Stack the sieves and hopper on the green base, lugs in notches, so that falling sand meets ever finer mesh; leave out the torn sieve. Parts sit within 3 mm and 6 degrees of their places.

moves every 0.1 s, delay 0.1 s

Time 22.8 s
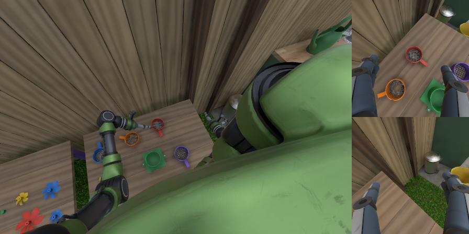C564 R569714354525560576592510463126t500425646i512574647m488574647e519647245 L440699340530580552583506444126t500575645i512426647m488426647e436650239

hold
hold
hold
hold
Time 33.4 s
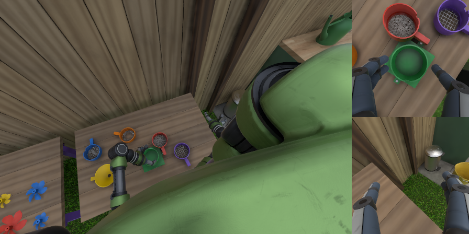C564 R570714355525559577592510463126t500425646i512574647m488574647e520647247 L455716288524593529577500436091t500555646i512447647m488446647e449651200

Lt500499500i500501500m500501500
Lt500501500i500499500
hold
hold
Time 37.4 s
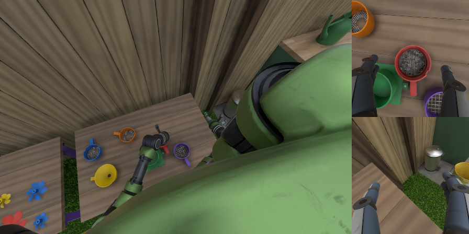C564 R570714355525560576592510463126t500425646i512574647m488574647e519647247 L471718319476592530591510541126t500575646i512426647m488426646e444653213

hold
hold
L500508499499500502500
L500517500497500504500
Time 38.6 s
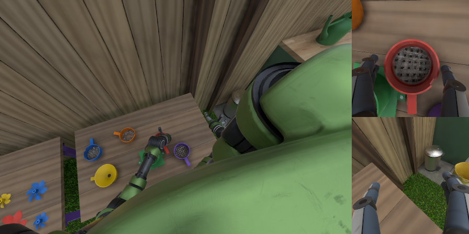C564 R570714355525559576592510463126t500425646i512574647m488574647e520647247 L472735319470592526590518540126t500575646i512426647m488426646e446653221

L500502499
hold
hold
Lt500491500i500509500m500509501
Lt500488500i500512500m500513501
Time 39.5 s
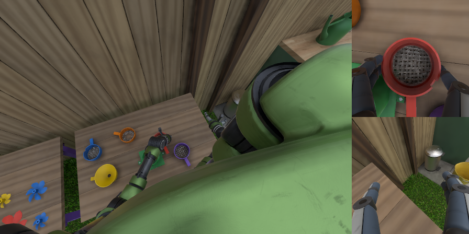C564 R570714355525559576592510463126t500425646i512574647m488574647e519647247 L472736319470592526590518540109t500565645i512438646m488439646e446653221

Lt500494502i500503501m500502501
Lt500490503i500507501m500504502
L500494499m500506502
L500485499t500491501i500508501m500508501
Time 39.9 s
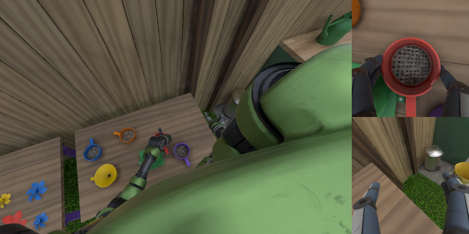C564 R570714355525559576592510463126t500425646i512574647m488574647e519647247 L472735319470592526590518540108t500563646i512437647m488437647e446653221

L500476499500503500500t500492501
L499469497500509500500m500508501
L497467495501516500500
L495469492501521499500
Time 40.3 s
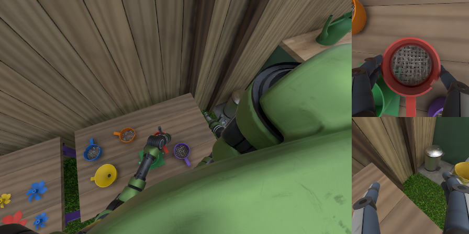C564 R570714355525559576592510463126t500425646i512574647m488574647e519647247 L471727319472592528592518534108t500563646i512438647m488438647e445653217

L493473488501524499500
L492477484501525499500
L490481481500526499500
L488484479500526499500
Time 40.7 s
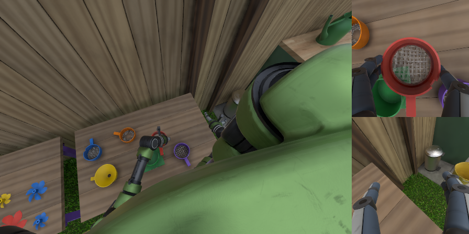C564 R570714355525559577592510463126t500425646i512574647m488574647e520647247 L469720315481592535598517509108t500563646i512438647m488438647e444653211

L487487477500526498500
L487490475500526498500
L487492475500526498500
L487495475500526499500
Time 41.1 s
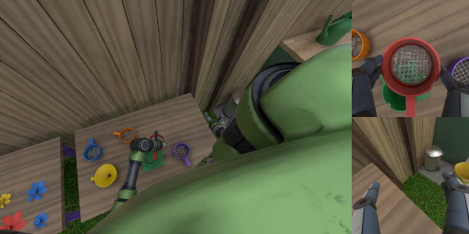C564 R570714355525559577592510463126t500425646i512574647m488574647e520647247 L465716308494592539597515481108t500563646i512438647m488438647e444652204

L487496475500525499500
L487498475500525499500
L486499475500525498500
L486500475499526498500
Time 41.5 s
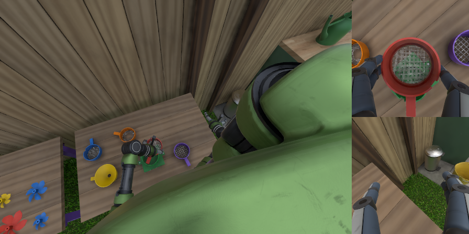C564 R570714355525559577592510463126t500425646i512574647m488574647e520647247 L462715300506592539588513455108t500563646i512438647m488438647e446652201

L486501475499525498500
L487501475499525499500
L488502476499522499500
L489502477499518500500
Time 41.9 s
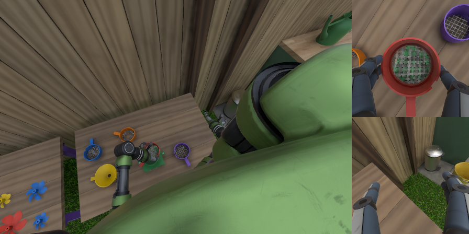C564 R570714355525559577592510463126t500425646i512574647m488574647e520647247 L458716292518592535573512433108t500563646i512438647m488438647e448651200

L491502482499513500500
L494501488
hold
hold
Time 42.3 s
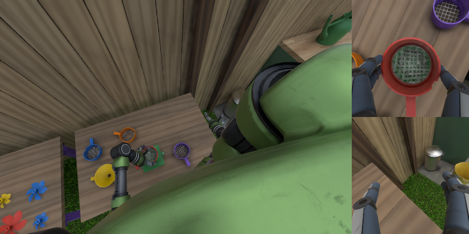C564 R570713355525559577592510463126t500425646i512574647m488574647e520647247 L455716288522592532565511425108t500563646i512438647m488438647e449651199

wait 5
L500500501
hold
hold
hold
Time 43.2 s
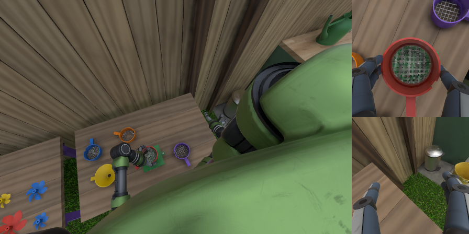C564 R570714355525559577592510463126t500425646i512574647m488574647e520647247 L455716288522592532565511425108t500563646i512438647m488438647e449651200

hold
L500504498501500498500
L500508498502500496500
L500512497503500496500
L500513498502499496500
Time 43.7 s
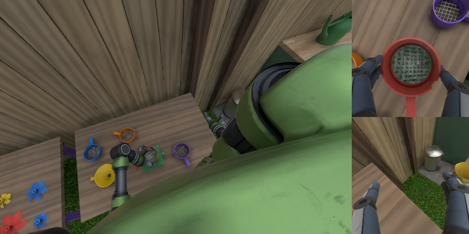C564 R570714355525559577592510463126t500425646i512574647m488574647e520647247 L455718288524591533565510425108t500563646i512438647m488438647e449651199

L500512499
L500510499
L499507499
L498505498
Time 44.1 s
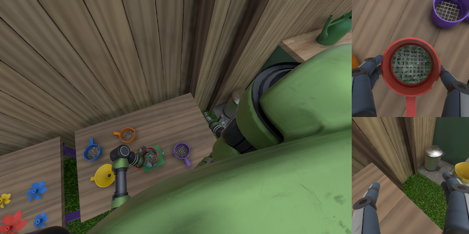C564 R570713355525559577592510463126t500425646i512574647m488574647e520647247 L455722288526590535566509426108t500563646i512438647m488438647e449651200

L498504498500500501500
L499505499
L502505500497500504500
L503505502496500505500
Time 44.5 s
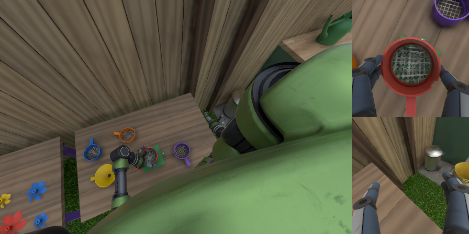C564 R570714355525559577592510463126t500425646i512574647m488574647e520647247 L455723287525590535566510426108t500563646i512438647m488438647e449651200

L503503502496500505500
hold
hold
hold
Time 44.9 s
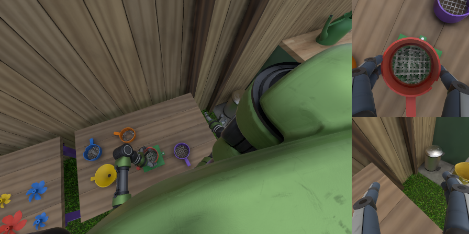C564 R570714355525559577592510463126t500425646i512574647m488574647e520647247 L456724288521593531566510425108t500563646i512438647m488438647e448652201

hold
Lt500496501i500504501m500504501
L500499499t500499500i500500501m500500501
L500498499t500502500i500498500m500498500
L500497499t500503500i500497500m500497500
L500490499t500504500i500497500m500497500
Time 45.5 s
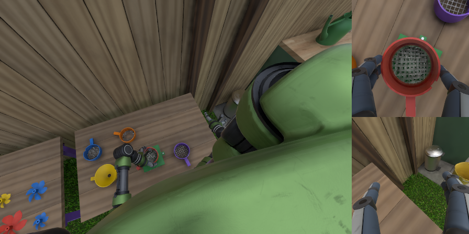C564 R570714355525559577592510463126t500425646i512574647m488574647e520647247 L456724288521593531566510425111t500564646i512436647m488436647e448652201

L500481499500501500500t500508500i500493500m500492500
L499468500500502500500t500509500i500492500m500491500
L497459500502503501500
L491456500508505502500
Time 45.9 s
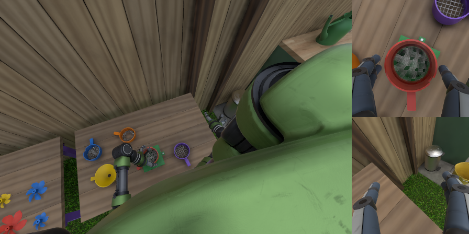C564 R570714355525559577592510463126t500425646i512574647m488574647e520647247 L455718288521593531565510425126t500573646i512428647m488427647e448651200

L485460499515508504500
L479468499519511507500
L475475499519514509500
L473482501517516511500
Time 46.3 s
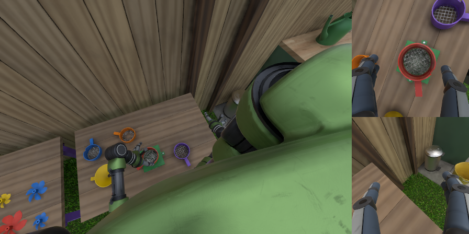C564 R570714355525559577592510463126t500425646i512574647m488574647e520647247 L451706288520588542558524422126t500575646i512426647m488426647e451650194

L471488501514518512500
L471493502511520513500
L472497502508521514500
L473499502505522514500
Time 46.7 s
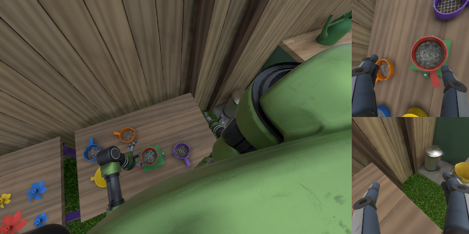C564 R570713355525559577592510463126t500425646i512574647m488574647e520647247 L442702289519583552537543418126t500575646i512426647m488426647e454650194

L474501502503522515500
L475502502501523515500
L476503502500523514500
L476503502498523514500
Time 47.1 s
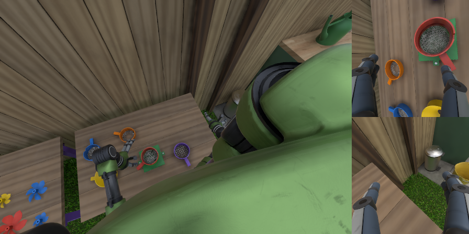C564 R570713355525559577592510463126t500425646i512574647m488574647e520647247 L433702290518584550509549414126t500575646i512426647m488426647e453651197

L476503502497523513500
L476504503496523513500
L476504503495523512500
L476505503493523511500
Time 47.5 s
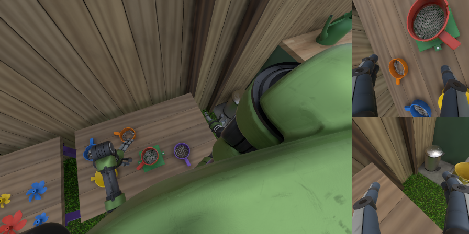C564 R570713355525559577592510463126t500425646i512574647m488574647e520647247 L426704290518588543481546413126t500575646i512426647m488426647e451652203

L475504503491523510500
L474505503489523509500
L473504503488522508500
L473505503487522507500
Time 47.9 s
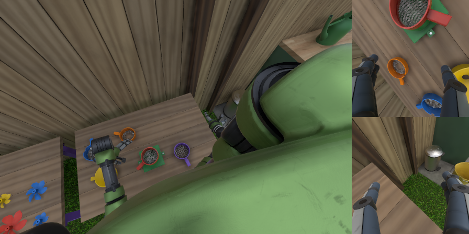C564 R570713355525559577592510463126t500425646i512574647m488574647e520647247 L418705291518594530455535418126t500575646i512426647m488426647e448653211

L472505504485521506500
L470505504484521504500
L468506505482520502500
L466506505481518499500
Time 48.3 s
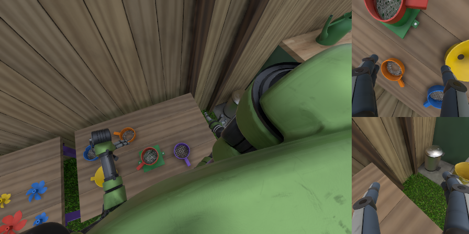C564 R570714355525559577592510463126t500425646i512574647m488574647e520647247 L409707292518598510435519426126t500575646i512426647m488426647e443653221

L465507505480516497500
L463507505480515496500
L462507505481515496500
L462507504486518498500
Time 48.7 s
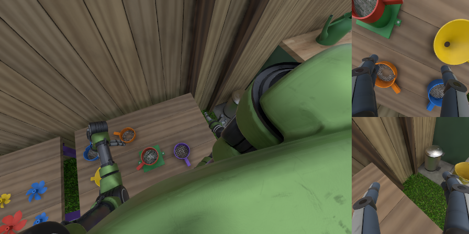C564 R570714355525559576592510463126t500425646i512574647m488574647e520647247 L398710293521597486423507436126t500575646i512426647m488426647e436651236

L463507503492522499500
L464507502497525501500
L465507502500526501500
L465507502500526502500
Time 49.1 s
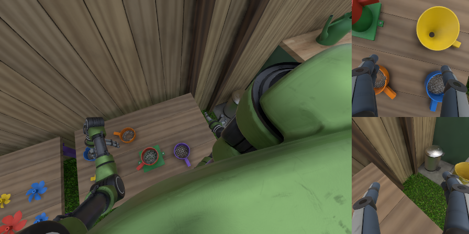C564 R570714355525559576592510463126t500425646i512574647m488574647e520647247 L386712294517594472411503455126t500575646i512426647m488426647e432649241

L464507503501527502500
L464507504501527502500
L464507503501527502500
L464507503501527502500
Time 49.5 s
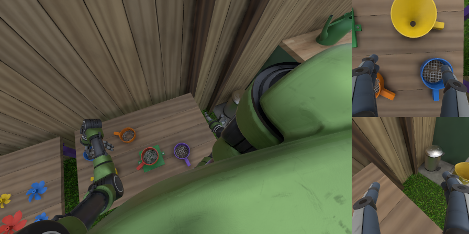C564 R570714355525559577592510463126t500425646i512574647m488574647e520647247 L375715295508595469402502483126t500575646i512426647m488426647e431648241

L464507502501527502500
L464507502501526502500
L464507502501525502500
L464507503501520501500
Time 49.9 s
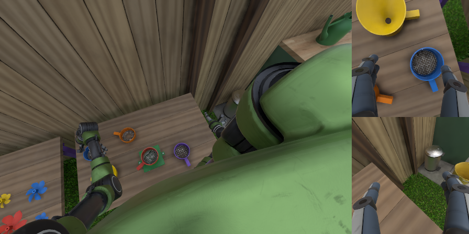C564 R570713355525559577592510463126t500425646i512574647m488574647e520647247 L363717296497595468401501511126t500575646i512426647m488426647e429648240

L465506503501515501500
L475505502
hold
hold
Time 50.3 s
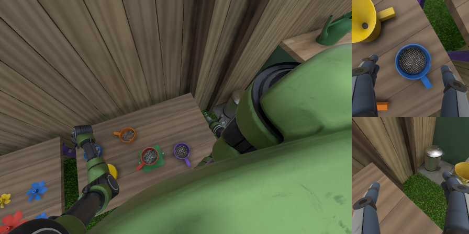C564 R570713355525559577592510463126t500425646i512574647m488574647e520647247 L353719297492595470404500527126t500575646i512426647m488426647e426647242

L499499499
hold
hold
hold
L501508499
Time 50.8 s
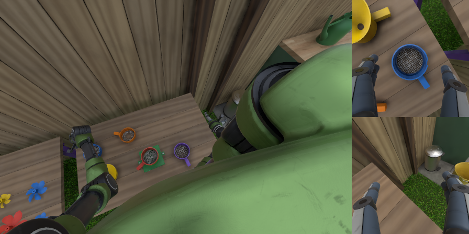C564 R570713355525559577592510463126t500425646i512574647m488574647e520647247 L352719297491595470404500528126t500575646i512426647m488426647e426647242

L501517499
L501527499
L501532500
L501533500
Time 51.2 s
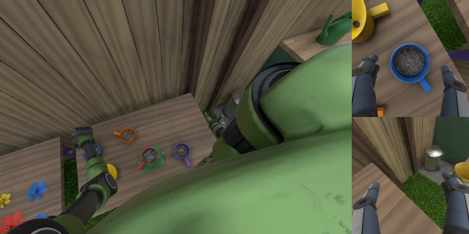C564 R570713355525559577592510463126t500425646i512574647m488574647e520647247 L352726297491595470404500527126t500575646i512426647m488426647e425647244

L501530500
L501525499
L501520499
L501512499
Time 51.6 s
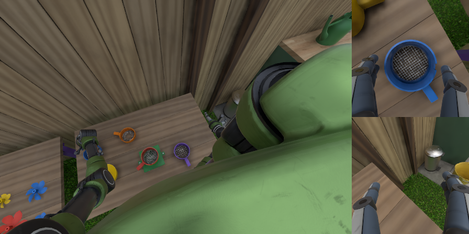C564 R570713355525559577592510463126t500425646i512574647m488574647e520647247 L352735297491595470404500527126t500575646i512426647m488426647e422645247

hold
hold
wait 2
Lt500492500i500508500m500509500
Lt500488500i500512500m500512500
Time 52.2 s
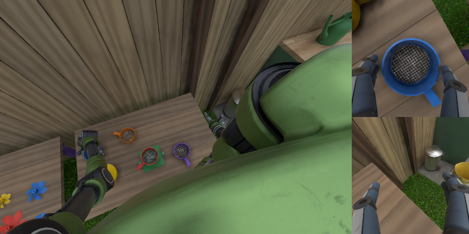C564 R570713355525559577592510463126t500425646i512574647m488574647e520647247 L352736297491595470404500527126t500575646i512426647m488426647e422645247

hold
Lt500490499i500510499m500509499
Lt500494500m500499500
Lt500498501i500501501m500501501
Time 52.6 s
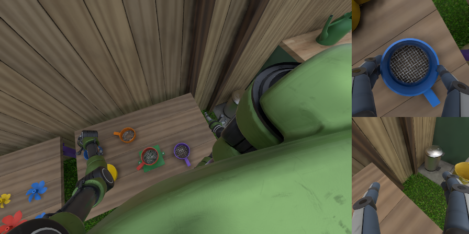C564 R570713355525559577592510463126t500425646i512574647m488574647e520647247 L352736297491595470404500527109t500564645i512438646m488438647e422645247

Lt500495503i500503502m500504502
Lt500493502i500506502m500508501
L501494499m500507501
L503485499t500492501i500507501m500508501
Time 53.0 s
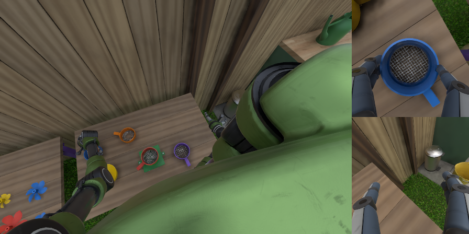C564 R570713355525559577592510463126t500425646i512574647m488574647e520647247 L352736297491595470404500527108t500563646i512438647m488437647e422645247

L511477499500497500500
L522472498500492500500
L530473497500485500500
L532477497500479500500
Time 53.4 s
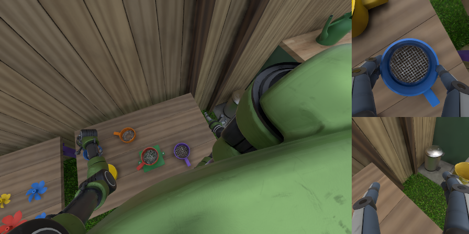C564 R570713355525559577592510463126t500425646i512574647m488574647e520647247 L356730296493595470403500523108t500562646i512438647m488437647e426647243

L531482497500475500500
L529485497500474500500
L528487497500473500500
L529488497500473499500
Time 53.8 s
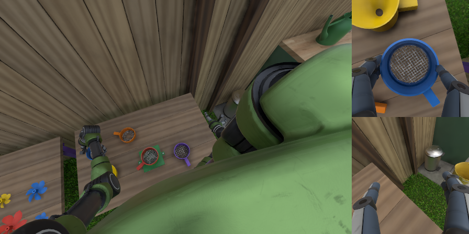C564 R570714355525559576592510463126t500425646i512574647m488574647e520647247 L366724296500595470400499498108t500562646i512438647m488437647e428648243

L529488497500473499500
L529489497500473499500
L529489496500474500500
L529490496500473500500
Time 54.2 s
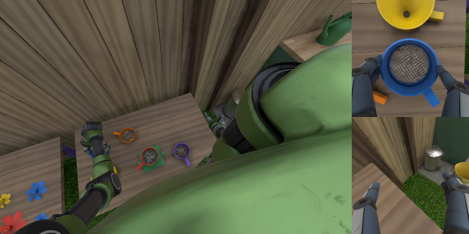C564 R570713355525559577592510463126t500425646i512574647m488574647e520647247 L375721295509595471405500469108t500562646i512438647m488437647e429647244

L530490496499473500500
L530490496499473499500
L530490497500474499500
L530489496502475500500
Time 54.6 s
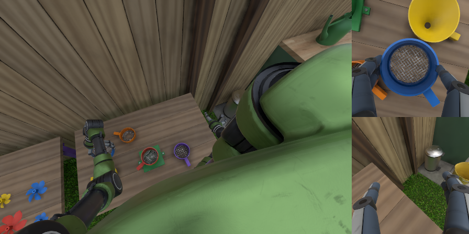C564 R570713355525559577592510463126t500425646i512574647m488574647e520647247 L384718294517595475418500443108t500562646i512438647m488437647e430648244

L530490495506477502500
L531490494512481504500
L530490494517484505500
L530490494520485505500
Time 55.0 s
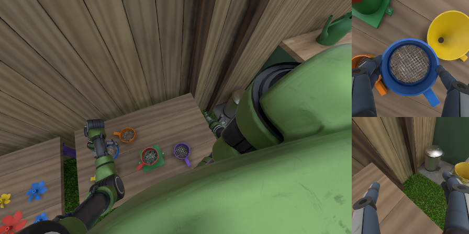C564 R570714355525559576592510463126t500425646i512574647m488574647e520647247 L394715293519597487434503425108t500562646i512438647m488437647e435650236

L529490494520483504500
L528491494519482503500
L527491495517480501500
L526492495516479499500
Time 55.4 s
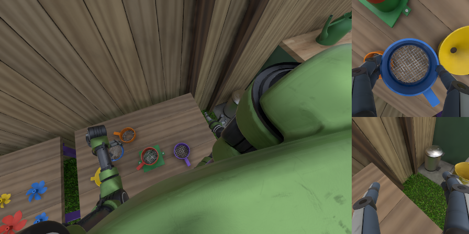C564 R570713355525559577592510463126t500425646i512574647m488574647e520647247 L402713292514598511448517417108t500562646i512438647m488437647e442653222

L525492496515478497500
L524493495514477496500
L523493496512477495500
L522493496511477494500
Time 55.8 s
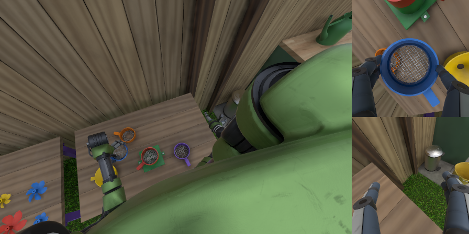C564 R570714355525559577592510463126t500425646i512574647m488574647e520647247 L410710292512595530469532410108t500562646i512438647m488437647e447653212

L521493496510477493500
L521494496509476491500
L520494496507476490500
L520494497506476489500
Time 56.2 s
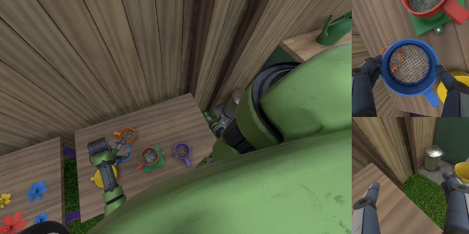C564 R570714355525559577592510463126t500425646i512574647m488574647e520647247 L416708291509590542495543410108t500562646i512438647m488437647e451652206

L520494497504476489500
L520495497503476488500
L521495497501477487500
L521496497500477487500
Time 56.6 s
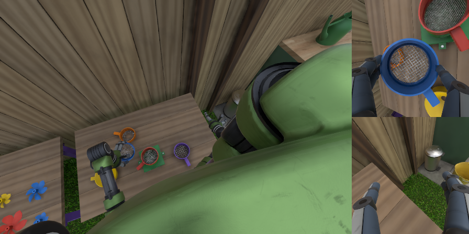C564 R570713355525559577592510463126t500425646i512574647m488574647e520647247 L422707291508587549524546414108t500562646i512438647m488437647e453651201

L521496497499477486500
L522496498498478486500
L523496498496478486500
L524496498495479486500
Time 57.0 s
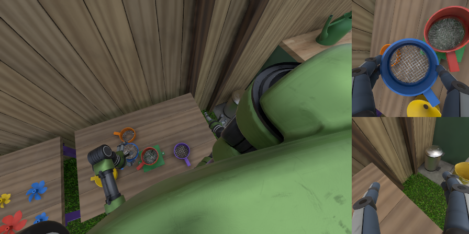C564 R570713355525559577592510463126t500425646i512574647m488574647e520647247 L429705290508586550550540423108t500562646i512438647m488437647e454651199

L525497497493479486500
L526498497491479486500
L528499498488480486500
L530500498486482487500
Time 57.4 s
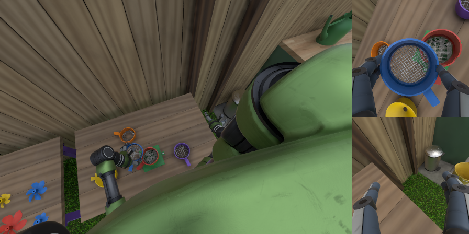C564 R570713355525559577592510463126t500425646i512574647m488574647e520647247 L437705290510589545572525435108t500562646i512438647m488437647e454650197

L532502498484483488500
L534504498483485491500
L535507498485486493500
L535510497491488496500
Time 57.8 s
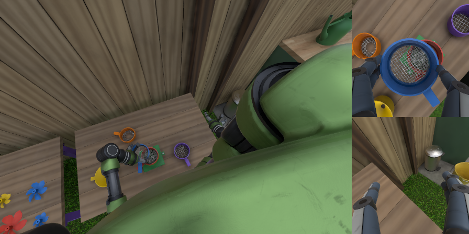C564 R570713355525559577592510463126t500425646i512574647m488574647e520647247 L447706289514594532585506447108t500562646i512438647m488437647e451651199

L528510496495491498500
L518507497499494499500
hold
hold
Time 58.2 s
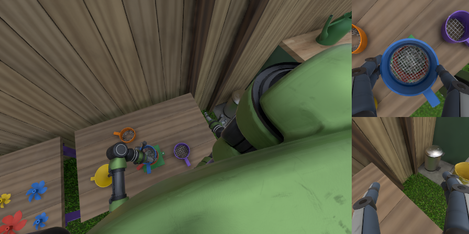C564 R570714355525559577592510463126t500425646i512574647m488574647e520647247 L455708288513595527590500455108t500562646i512438647m488437647e449651196

hold
hold
L501504499503501498500
L501508499505501497500
